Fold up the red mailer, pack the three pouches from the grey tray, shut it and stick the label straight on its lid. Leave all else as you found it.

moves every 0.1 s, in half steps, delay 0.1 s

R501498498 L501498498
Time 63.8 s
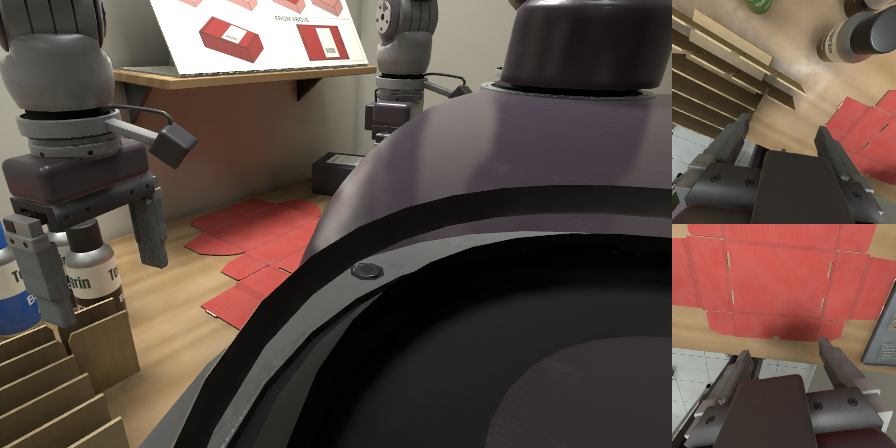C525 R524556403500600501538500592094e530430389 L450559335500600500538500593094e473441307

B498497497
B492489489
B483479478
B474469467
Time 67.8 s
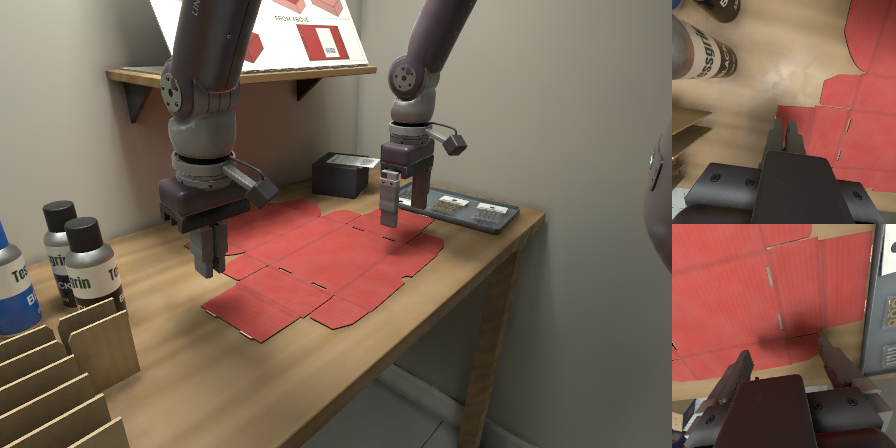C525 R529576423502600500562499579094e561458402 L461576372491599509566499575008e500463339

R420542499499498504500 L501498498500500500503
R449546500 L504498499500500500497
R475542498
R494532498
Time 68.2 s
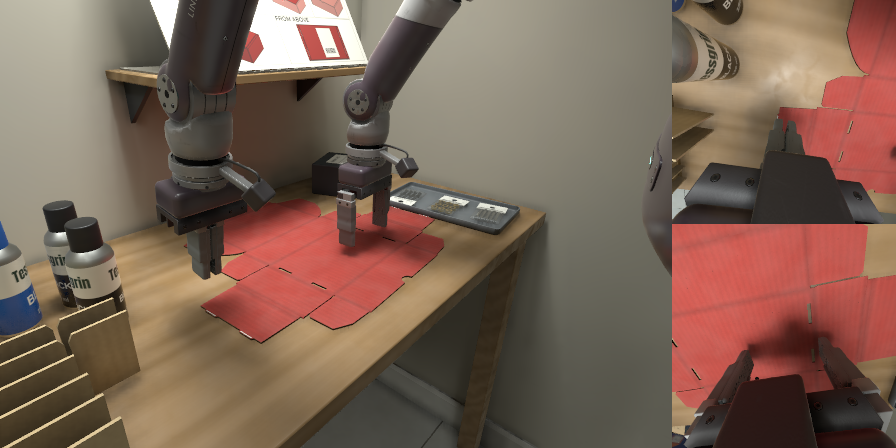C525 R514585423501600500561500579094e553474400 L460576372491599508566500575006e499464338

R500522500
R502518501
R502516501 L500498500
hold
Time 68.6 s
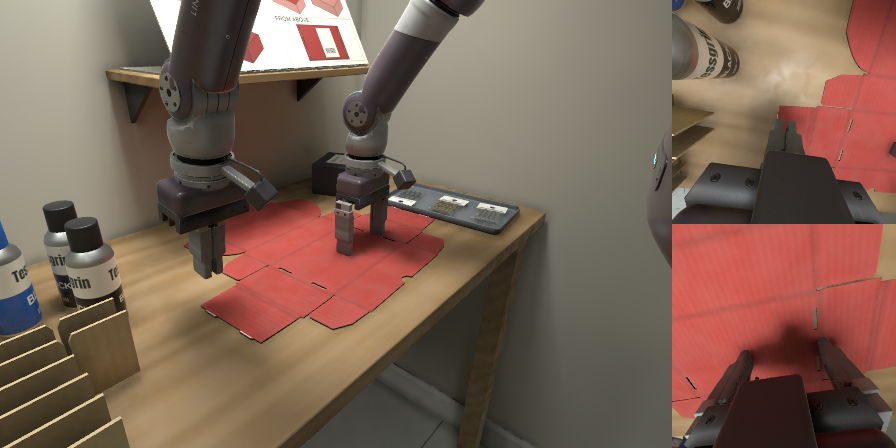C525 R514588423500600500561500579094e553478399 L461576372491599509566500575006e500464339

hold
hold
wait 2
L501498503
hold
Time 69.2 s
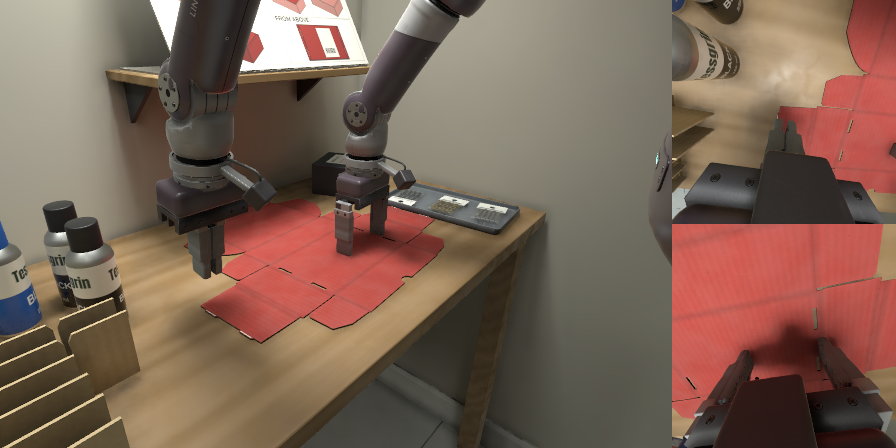C525 R514588423500600500561500579094e553479400 L460576372491599508566500575006e499464339

hold
hold
R502514501
R502512501
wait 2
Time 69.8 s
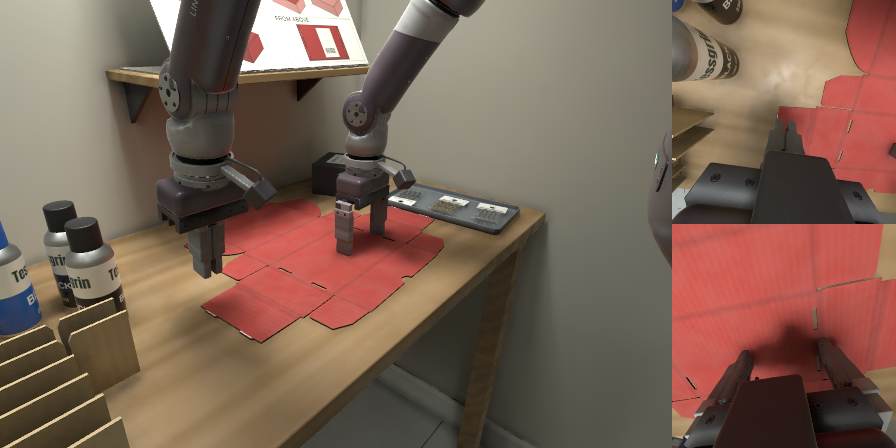C525 R514588423500600500561500579094e553479400 L461576372491599508566500575006e499464339

R503510484500502500500
R504510468500504500500
R511510455
R514510450498504499500
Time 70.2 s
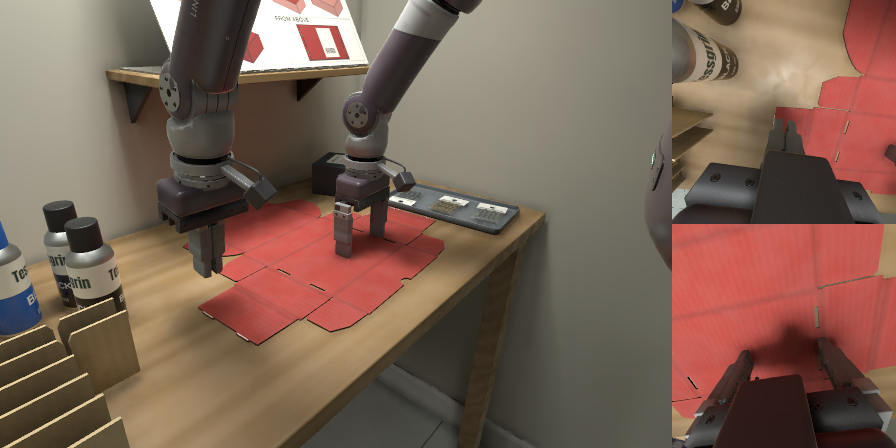C525 R513588420499600501562500578094e552477398 L460576372491599508566500575006e499464339

R514510450
R514510452499504497500
R514510452499504497500
R516510453498504499500
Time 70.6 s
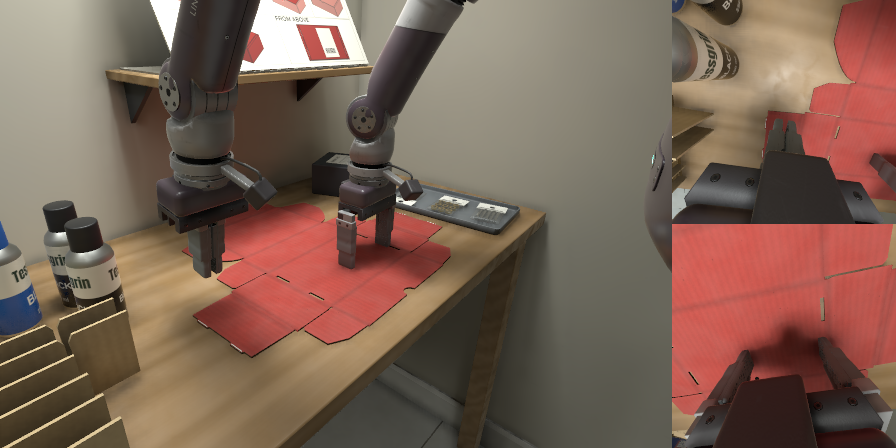C525 R515588409499600501565500576094e551473392 L460576372491599508566500575006e500464339

R516510453499504497500
R515510454499504497500
R511510472
R508510490
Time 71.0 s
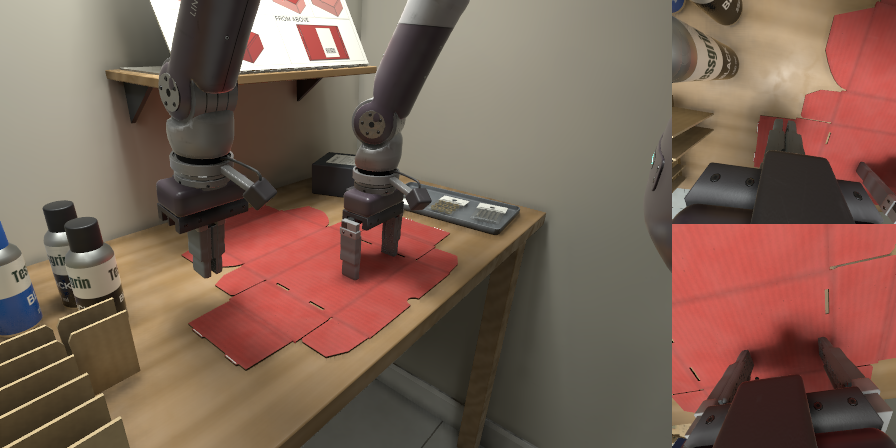C525 R516588402499600500567500575094e550471389 L460576372491599508566500575006e500464339

R507510498
hold
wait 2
R508510488
R511510478
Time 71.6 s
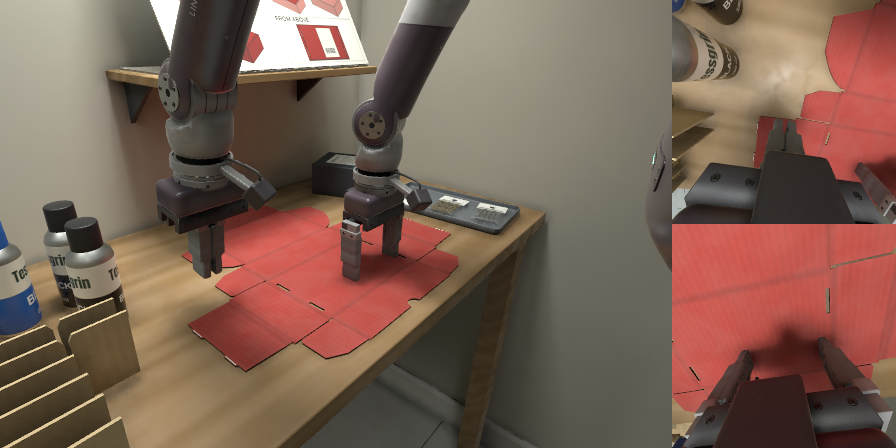C525 R516588402500600500567500575094e550471388 L460576372491599508566500575006e500464339

R514510471
R515510467
R515510467
R513510473
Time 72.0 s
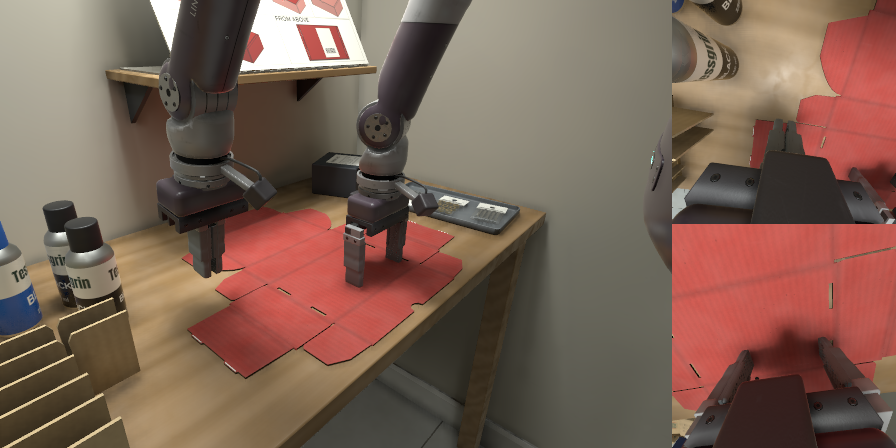C525 R518588397499600500567500575094e549470385 L460576372491599508566500575006e500464339

hold
hold
R508510496
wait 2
R508496496 L501520503500500500504
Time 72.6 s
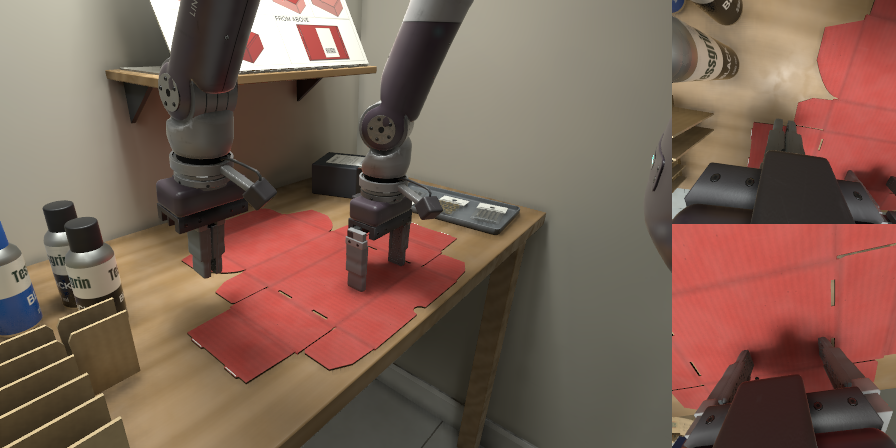C525 R518588395499600500567500575094e549469384 L460576372491599508566500575006e500464339

R506482500 L501544504500500500494
R496468518500500500500 L501558504
R491466535 L501556504
R491486541 L503544503
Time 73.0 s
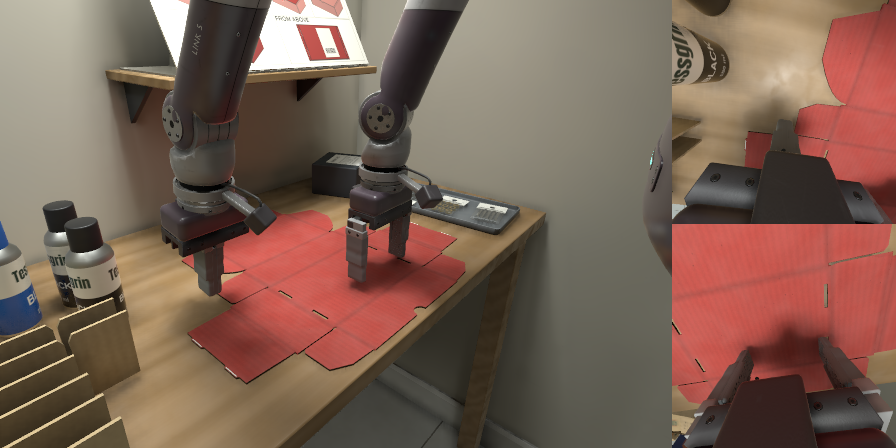C525 R518584397500600500567500575094e550467385 L460586373491599508566500575000e498471340

R489508539 L503530503
R496522524 L502516501
R499526508
R500526500
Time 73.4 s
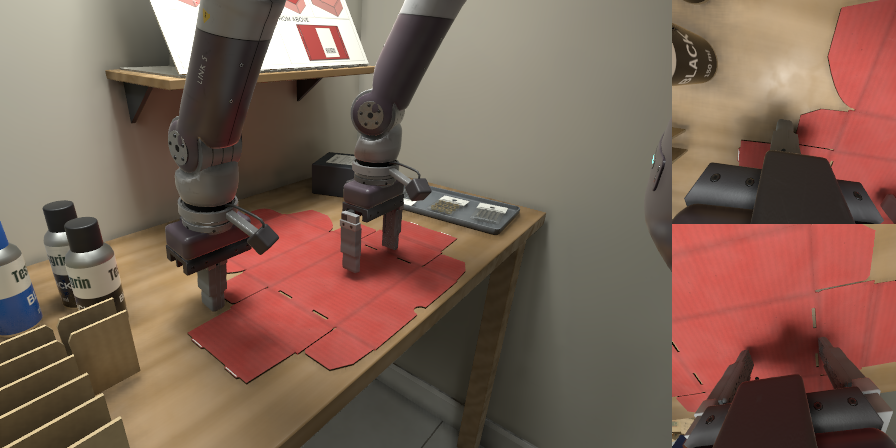C525 R517586404500600500567500575094e551469389 L460590373491599508566500575000e498477341

R501520498
R500512500
hold
hold
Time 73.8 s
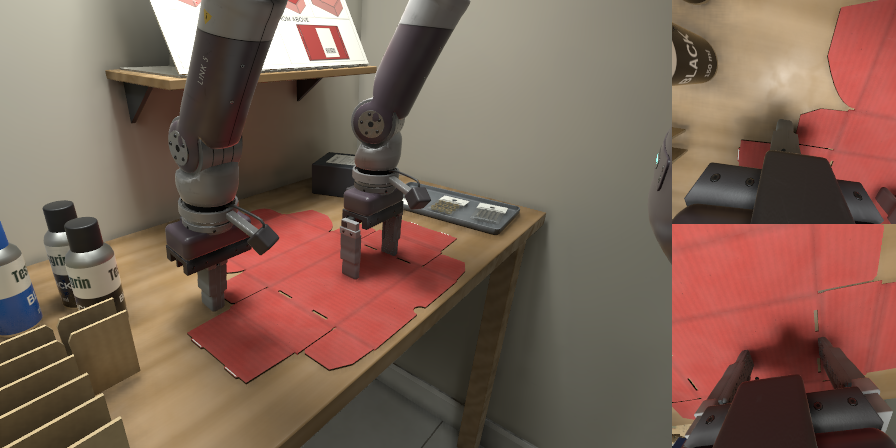C525 R516588404500600500567500575094e550472389 L460590373491599508566500575000e498478341

L508502507
L515500513
L518498516
L516498516
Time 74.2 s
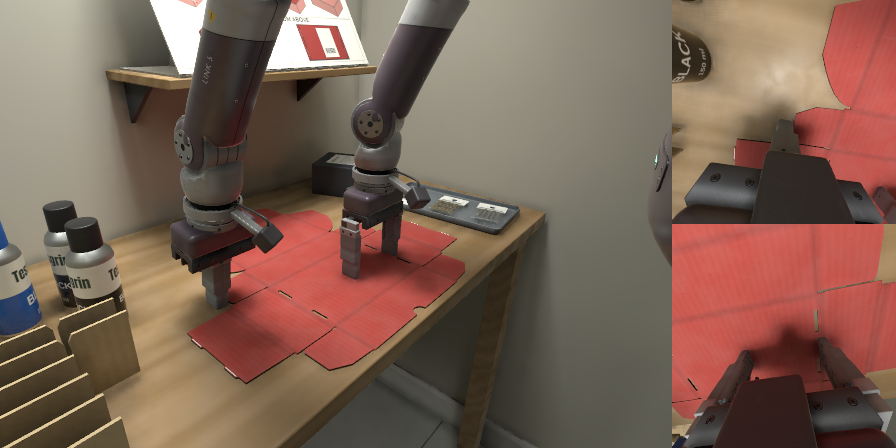C525 R516588404500600500567500575094e550472390 L462590375491599508566500575000e499478342

L510494509
L508488507
L508478507
L510470508
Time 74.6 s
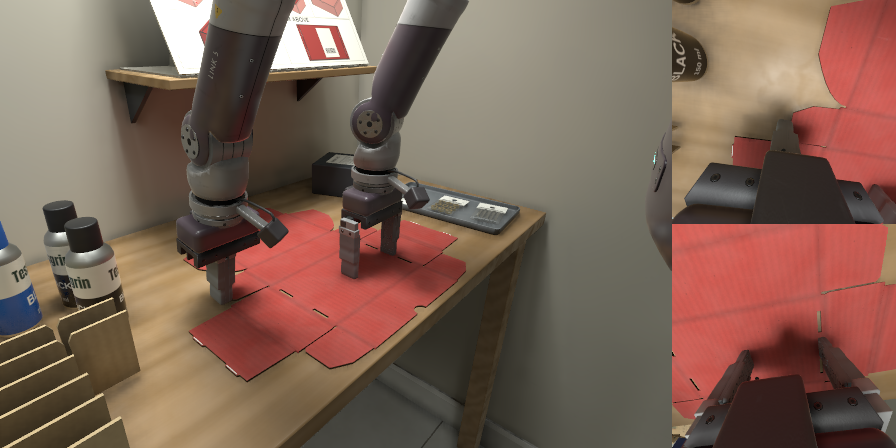C525 R516588404500600500567500575094e550472390 L463589376490599508566500575000e500476343

L515462511
L520456517
L527456526504500495500
L536462533507500492500
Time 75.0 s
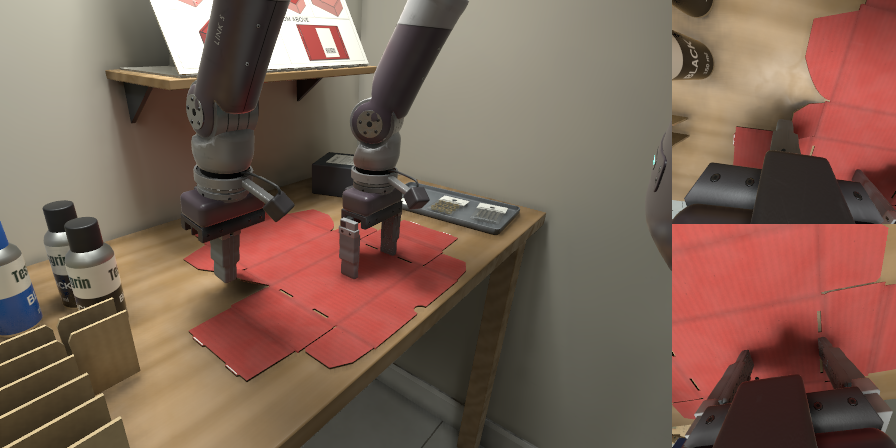C525 R516588404500600500567500575094e550472390 L465581379490599508566500575000e502470343

L541478541509500490500
L543490548509500490500
L541504547509500490500
L540516545511500491500
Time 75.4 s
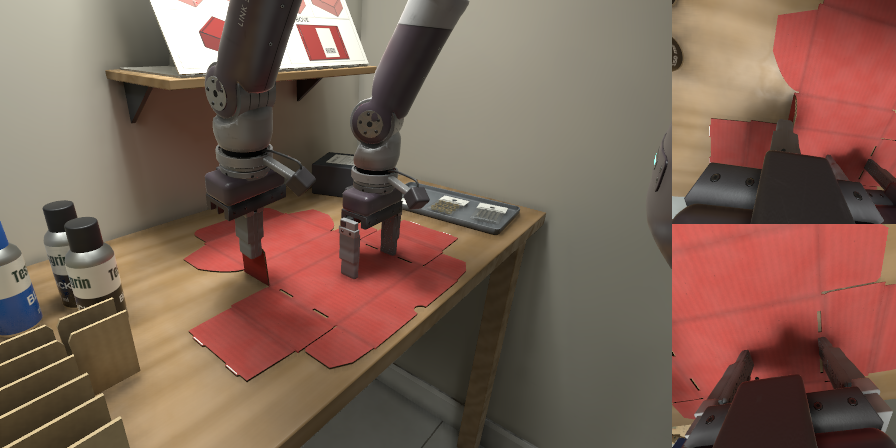C525 R516588404500600500567500575094e550472389 L473577387497599514566491575000e505466345

L536528537509500492500
L529534533508500494500
L520536523506500496500
L512532514
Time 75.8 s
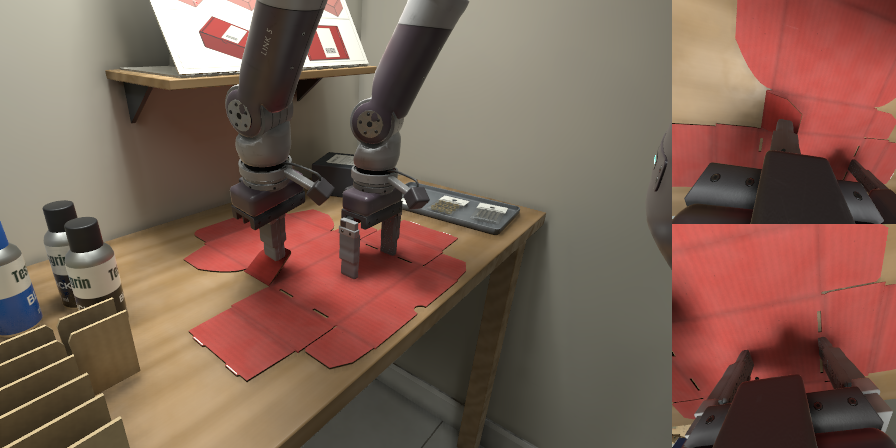C525 R516588404500600500567500575094e550472389 L480583395501598520565484574000e507471349

L508526507491502508500
L506516506484500516500
L505500504493500508500
L502484501506500496500
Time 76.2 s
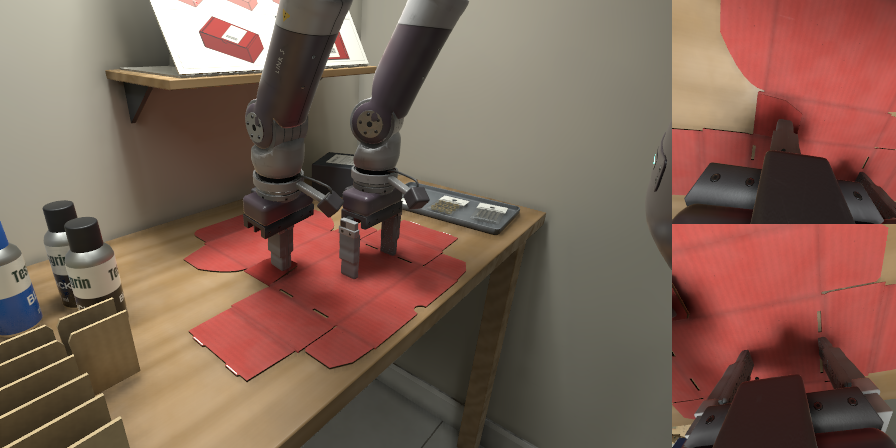C525 R516588404500600500567500575094e550472389 L482588397496599514566492575000e510477352

L497462497509500490500
L499444491509500490500
L509444461503500492500
L520458427491500495500
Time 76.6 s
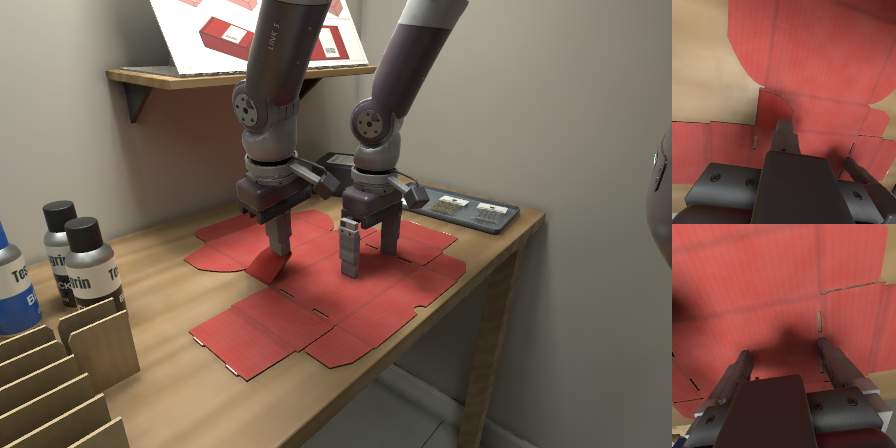C525 R516588404500600500567500575094e550472389 L481579395502598521565483574000e509470350

L530486396483502494500
L534510378479502493500
L536522373477502494500
L536526373475502494500
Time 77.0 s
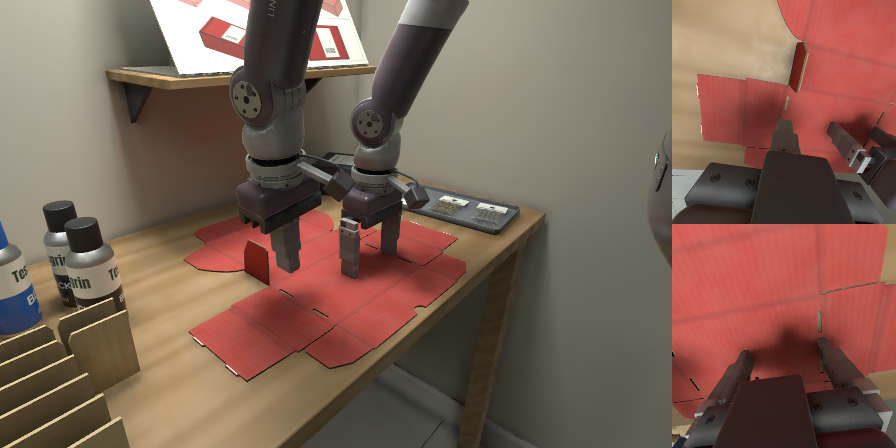C525 R516588404500600500567500575094e550472389 L488577373506599509566489575000e508459343

L534526377477502494500
L532524384478502495500
L527526406484502497500
L520532433489500496500
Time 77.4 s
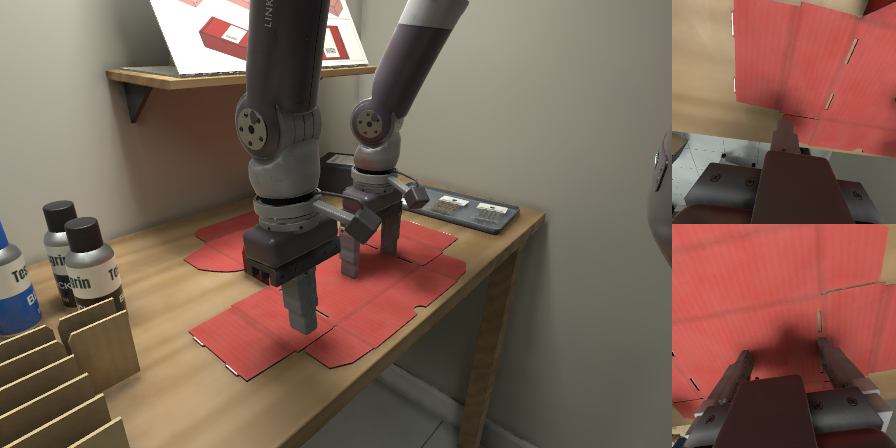C525 R516588404500600500567500575094e550472390 L495582348510599495566498575000e505458338

L510534463
L504530487
L503522499
L502516501
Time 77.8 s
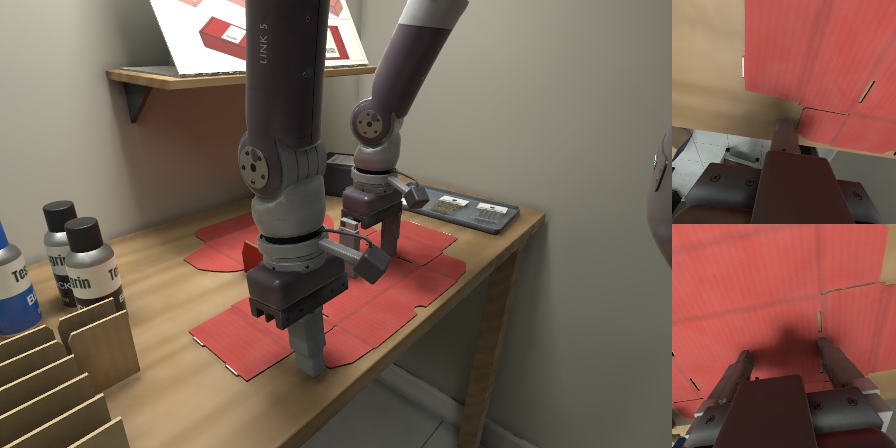C525 R516588404500600500567500575094e550472390 L497589341511599491566499575000e502463337

L500508500
L500504500
hold
hold
L508502509
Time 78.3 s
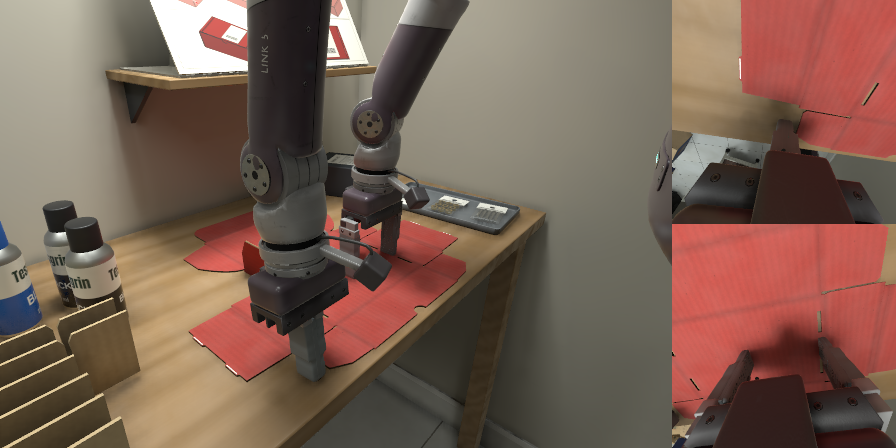C525 R516588404500600500567500575094e550472389 L496590341511599491566499575000e501464337

L513500517500502500500
L517500520
L516498516
L510494509
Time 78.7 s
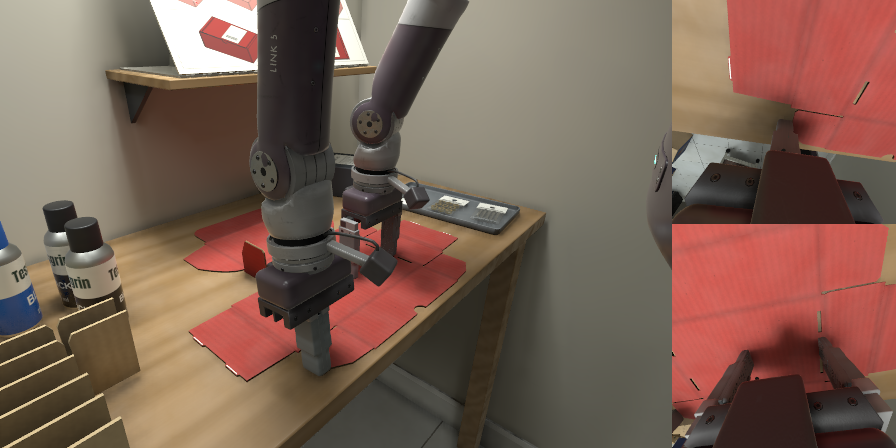C525 R516588404500600500567500575094e550472390 L498590344510599491567500574000e503464339

L506488508
L504478508
L507470511
L510462514
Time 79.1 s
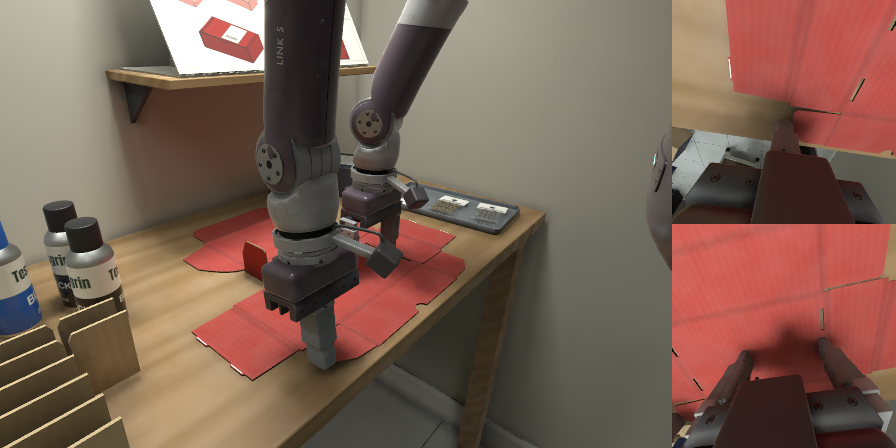C525 R516588404499600500566500575094e550472390 L499588345511599490567500574000e505462340

L515456518
L523456526505500497500
L530460535508500494500
L539474542509500492500
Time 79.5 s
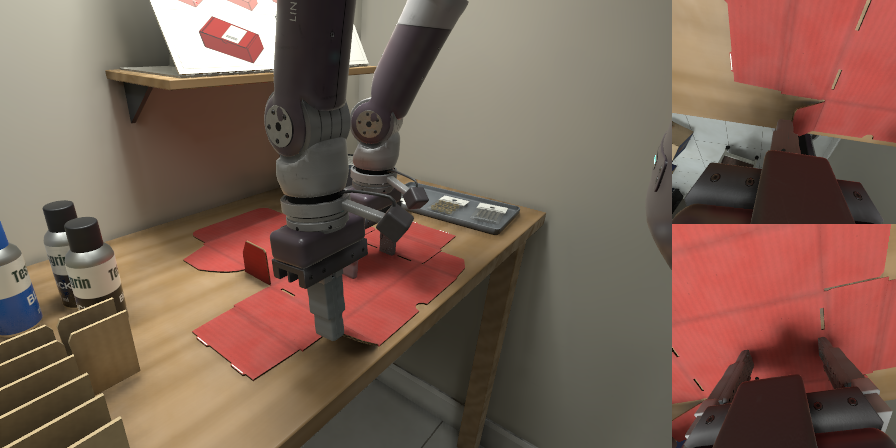C525 R516588404499600500567500575094e550472390 L502580348511599491567499574000e509455340

L543492548509500490500
L543508548509500490500
L540516545511500491500
L536526539511500491500
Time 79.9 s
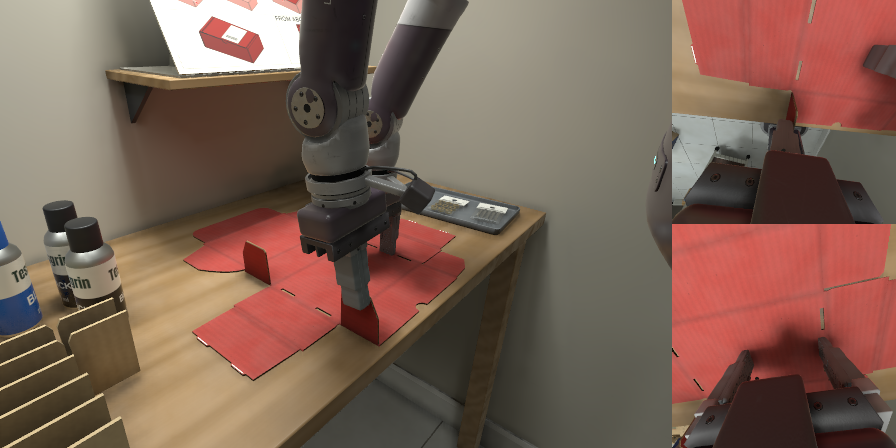C525 R516588404500600500567500575094e550472389 L510577357516599497566491574000e514453343

L530534531509500490500
L522536522
L514532515
L510524509491500508500
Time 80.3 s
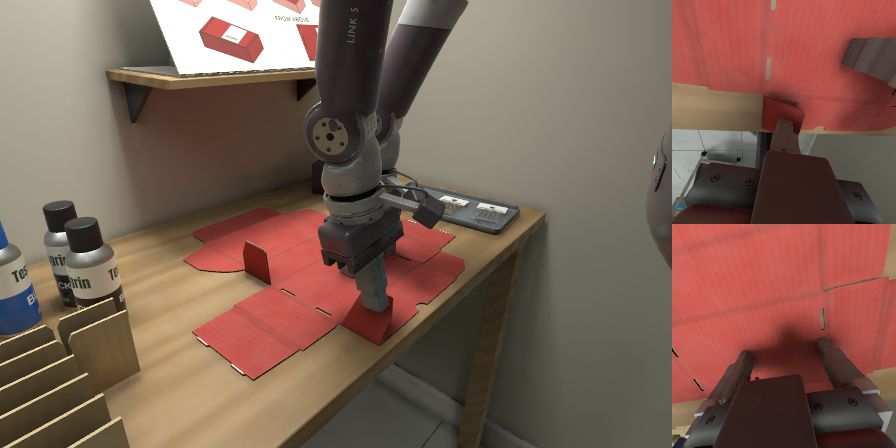C525 R516588404500600500567500575094e550472389 L516584364522598503566483573000e515460346

L506516506484500516500
L505502504493500508500
L502484501506500496500
L499462497512500489500
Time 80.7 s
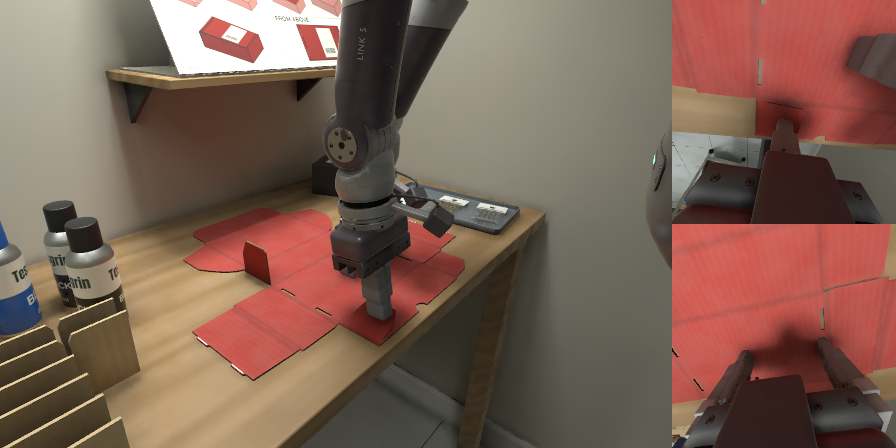C525 R516588404500600500567500575094e550472389 L518587365516599497567492574000e518463351

R507508498 L494444498511506491517
R507494498 L485444508509536499500
R508478501500500500493 L474458521508568507530
R505466523 L468484527507582511500
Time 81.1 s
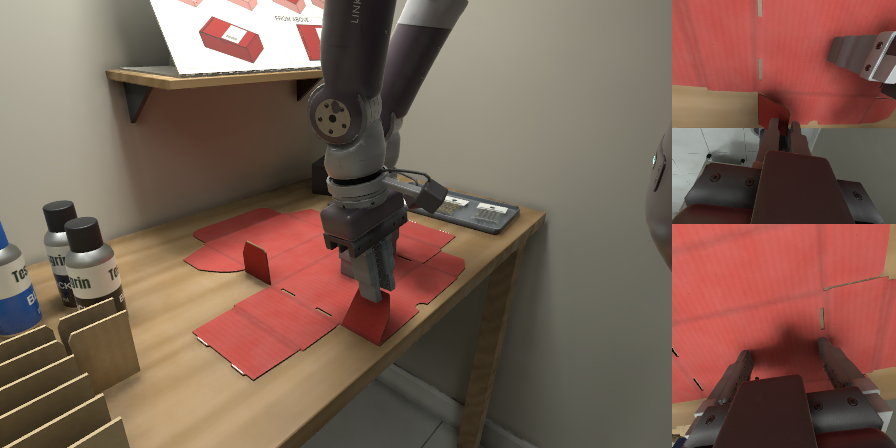C525 R516588404500600500567500575094e550472389 L516578366521598503573483566017e517455346

R508470545501500503473 L465506529507582511526
R510482560503502503500 L465518529507582511500
R509492562505502504475 L465518530508582513520
R508496559505500504500 L461520536508590513500
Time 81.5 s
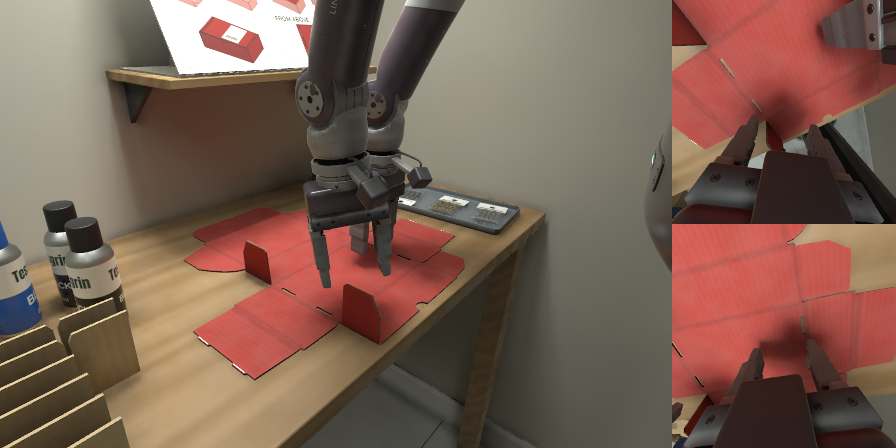C525 R517582412498600501567500574062e553468394 L508577372514599498599487511068e518457348

R509498556505500504476 L458524539510594514500
R509498556505500504500 L461530536508584513500
R508496559504500506487 L467534529507570511500
R511496569504500506500 L480536517504540506500
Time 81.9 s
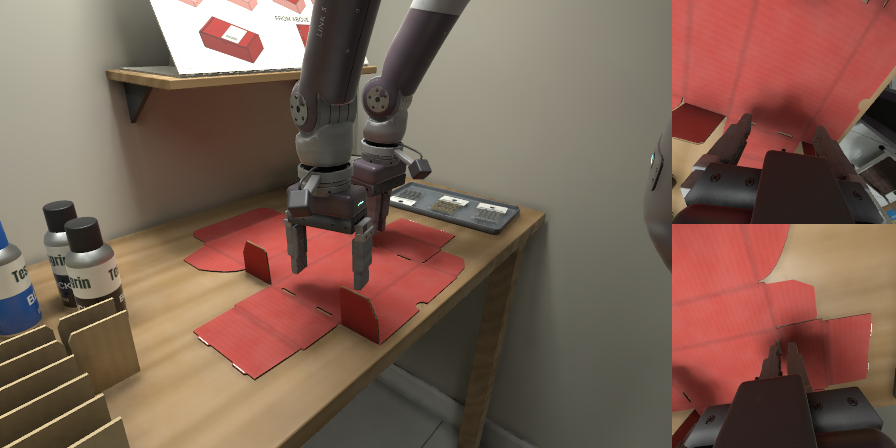C525 R519582425495600504567500574013e556469400 L500583380503600498585496448088e517464351

R510498577504500506500 L492532506503514503500
R511506569505500504500 L500526500
R508516551 L503520499
R505522529504500501500
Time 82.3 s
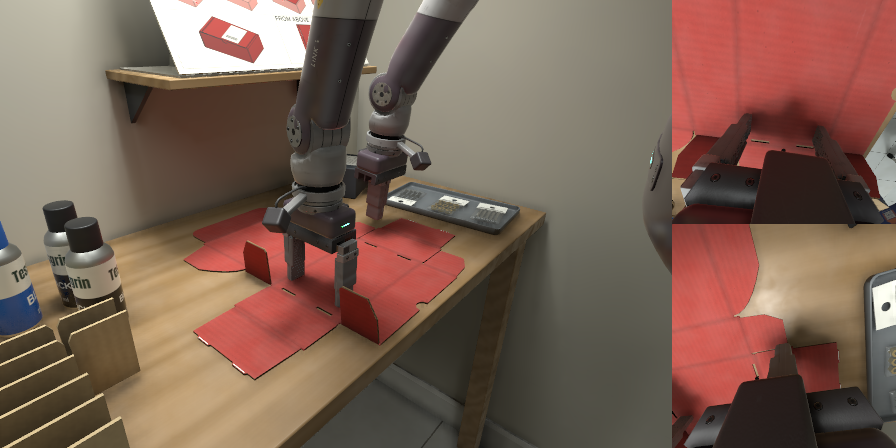C525 R521582440492599507567501574000e560472408 L497590382500600500574500433088e516471353

R501526509 L501510496
R500524500
R501518498
R501508498
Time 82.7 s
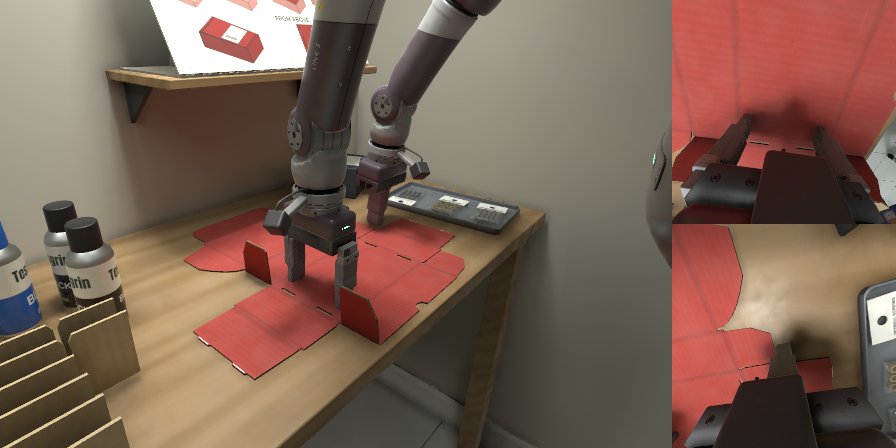C525 R522588444491599508567500574000e561478410 L497590382500600500574500433088e516471353

hold
hold
R492502499500498500500
R484500499500496500500
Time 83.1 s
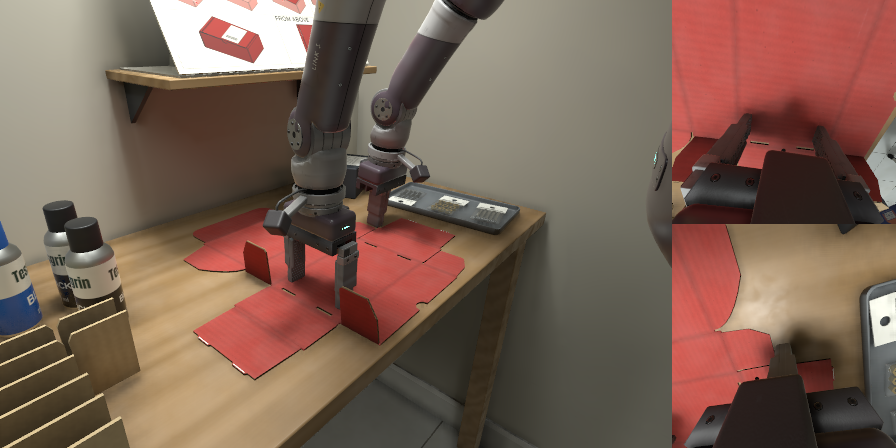C525 R522588444491599508567500574000e561479410 L497590382500600500574500433088e516471353

R481500494
R482498490
R489496490
R493490489
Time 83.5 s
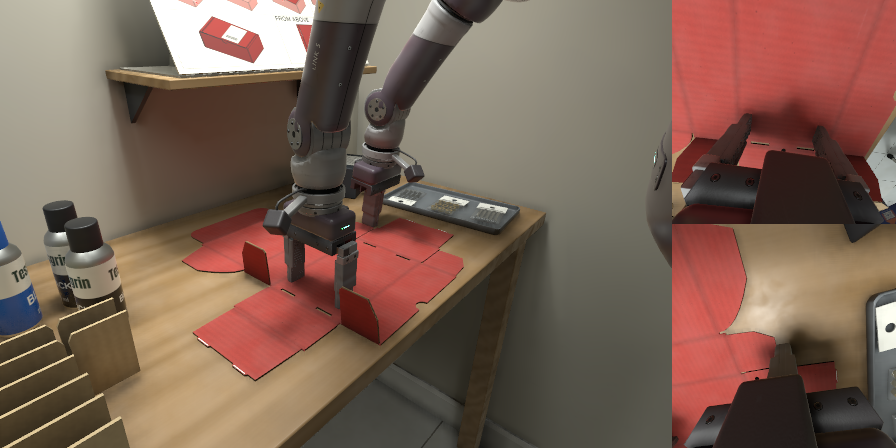C525 R519588444492599509566499575000e560480409 L497590382500600500574500433088e516471353

R495478490
R494468487
R490460484
R486456479497498501500
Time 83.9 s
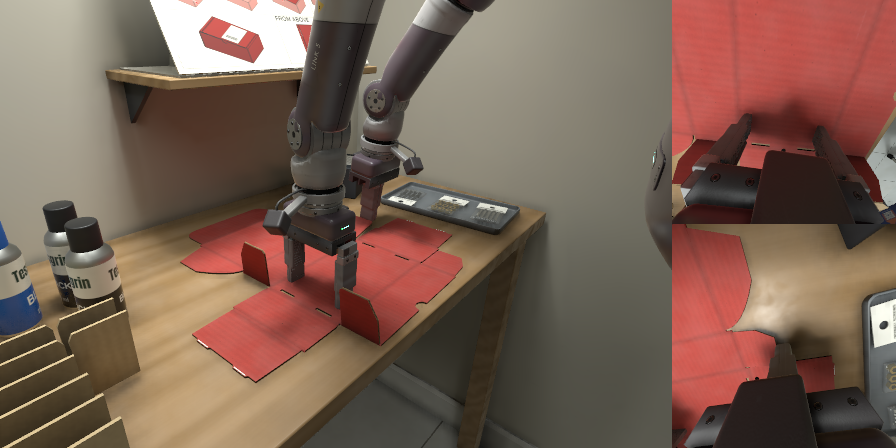C525 R518584443491599509566499575000e559477409 L497590382500600500574500433088e516471353

R478458470494500504500
R471462461491500508500
R463476454491500508500
R457492450491500508500
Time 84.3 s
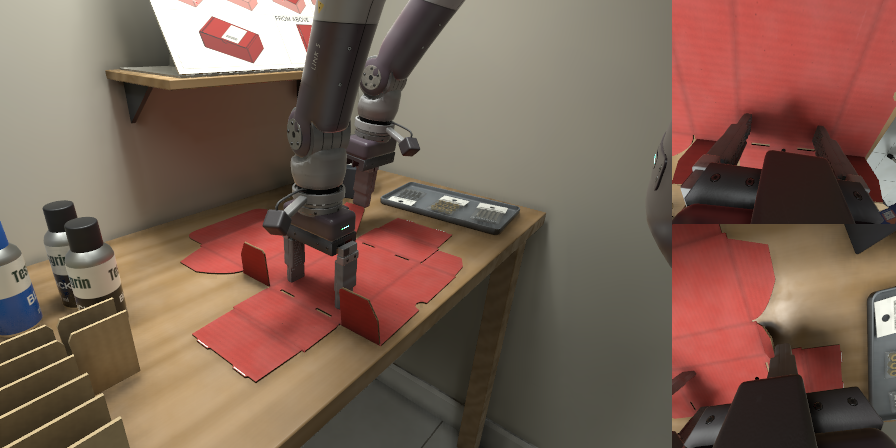C525 R513575437488599505565504576000e559469406 L497590382500600500574500433088e516471353

R459506451489500509500
R463516454489500509500 L503510497
R468528462491500508500
R475534468493500508500
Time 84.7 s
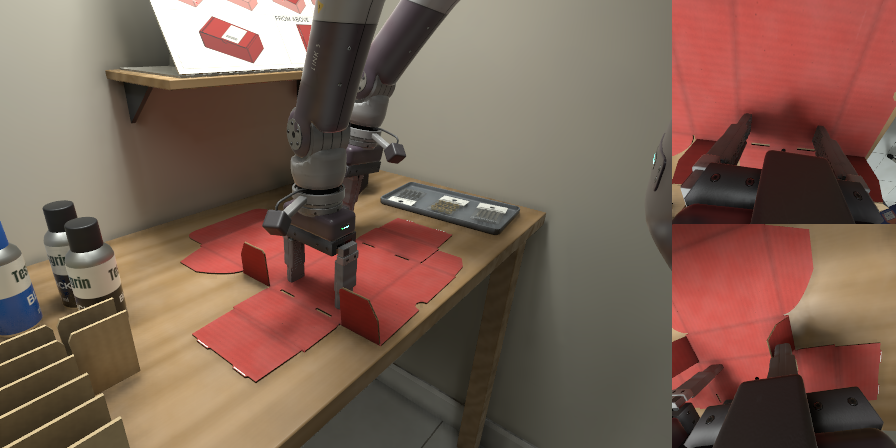C525 R505577427483598498565513575000e556471402 L497590382500600500574500433088e516471353

R482536477494500506500
R488532486497500501500
R493524489509500492500
R496516492517500487500
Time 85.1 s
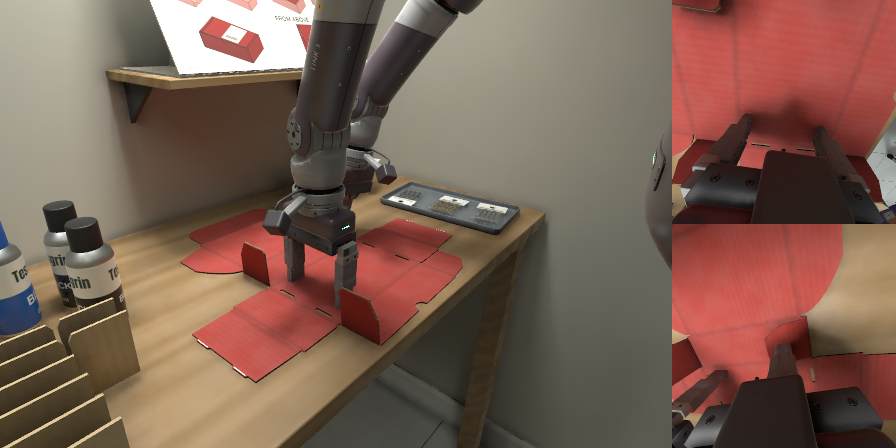C525 R501585423481598496564516575000e554478401 L497590382500600500574500433088e516471353

R497502495508500494500
R498484499496500505500
R503462503491500510500
R509442503489500509500
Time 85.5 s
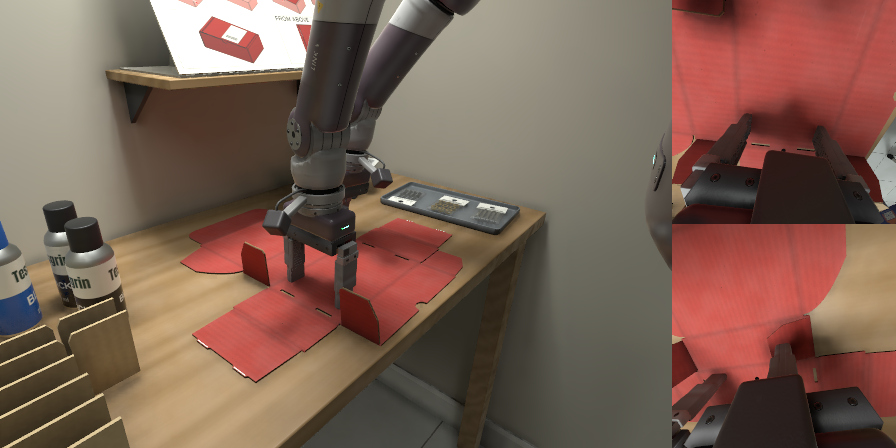C525 R500584422483599499565512575000e552479398 L497590382500600500574500433088e516471353

R539442496492500499500
R575456491497500491500
R606484484497500484500
R626508481497498478500
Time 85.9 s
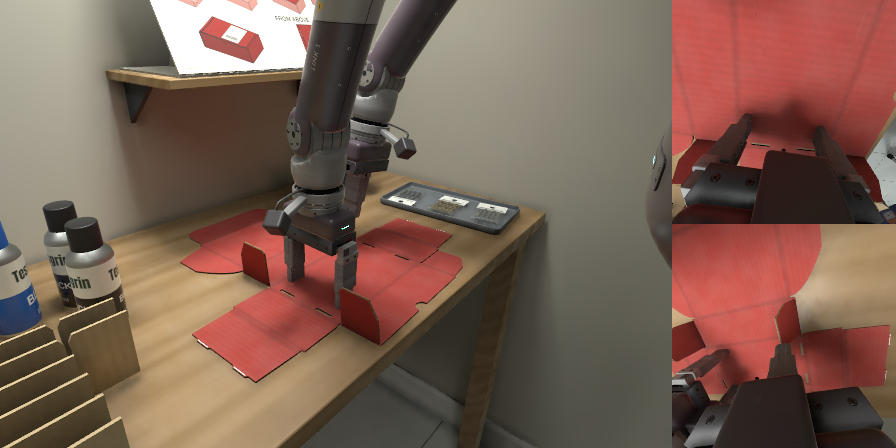C525 R511573421484599495565514575000e557466400 L497590382500600500574500433088e516471353

R633522479495498475500
R633524479495498475500
R629522479497498476500
R622522481497498478500
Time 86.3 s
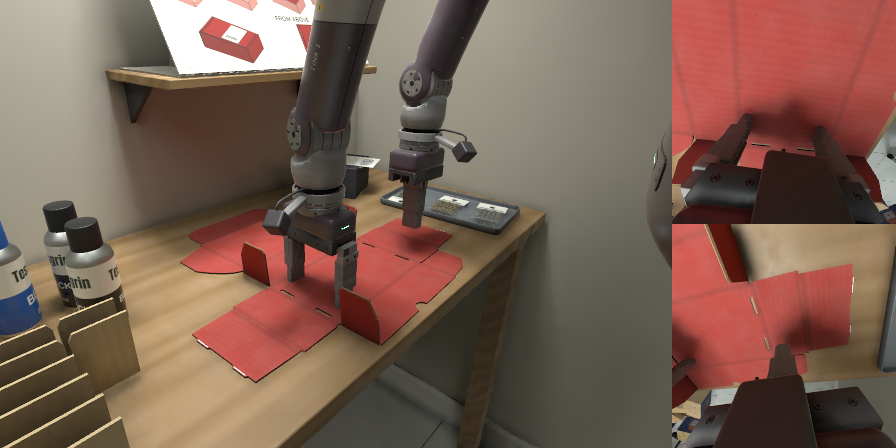C525 R538578417500600492566506575000e563459402 L497590382500600500574500433088e516471353

R595526485497498484500
R571530488499500489500
R540530492500500494500
R516530497
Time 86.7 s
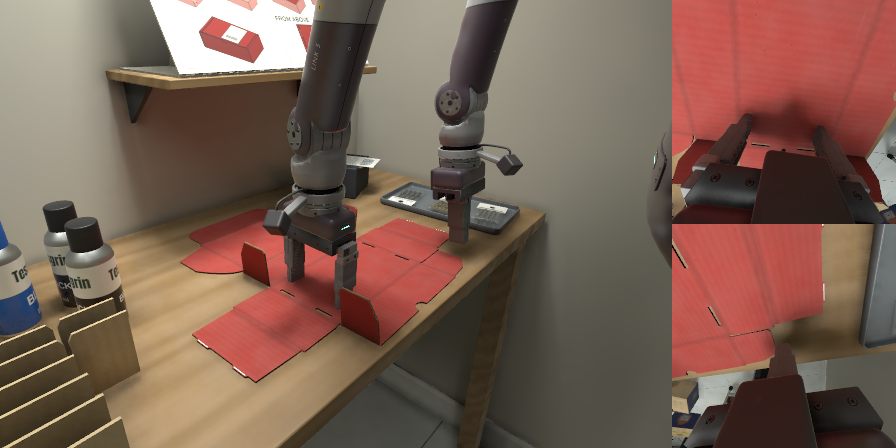C525 R556584415509599491566501576000e566460406 L497590382500600500574500433088e516471353

R503524499
R501516498
R501508498
hold
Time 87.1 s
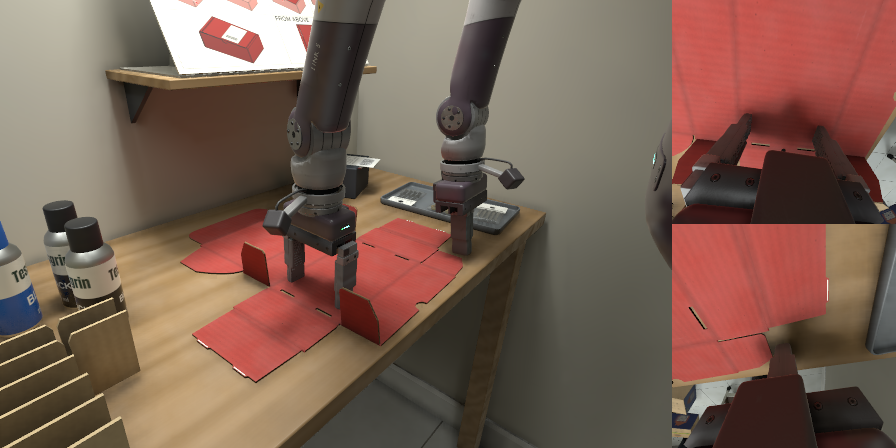C525 R557589415510599491565500576000e566465407 L497590382500600500574500433088e516471353

hold
R491500495500498500500
R482500490500496500500
R482500486
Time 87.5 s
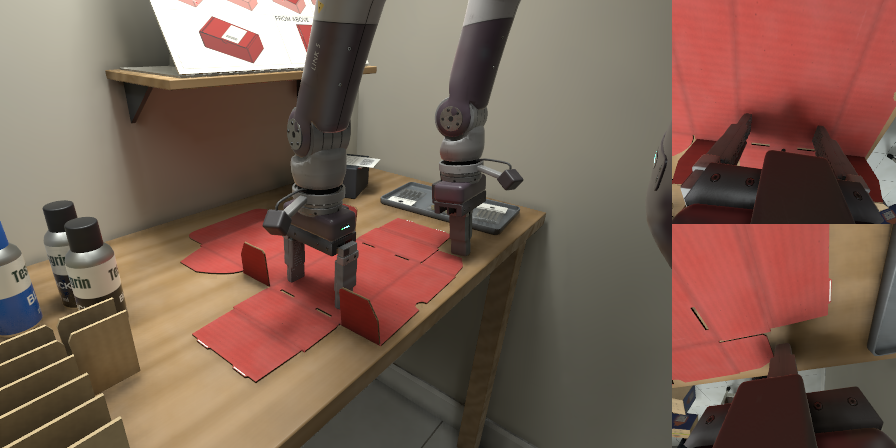C525 R556589414511599491565500576000e565465407 L497590382500600500574500433088e516471353

R488498486
R491494489
R492488491
R492480493
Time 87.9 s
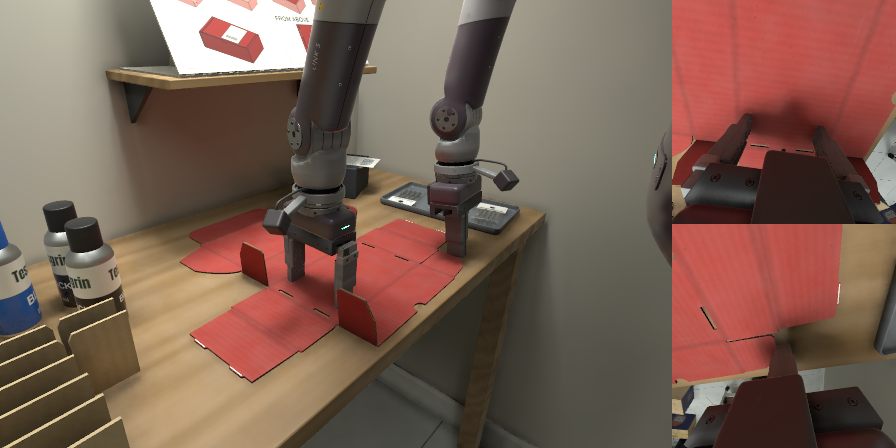C525 R554588412511599491564499577000e564465405 L497590382500600500574500432088e516471353

R490470491
R487462487
R483458482
R475458473496500505500
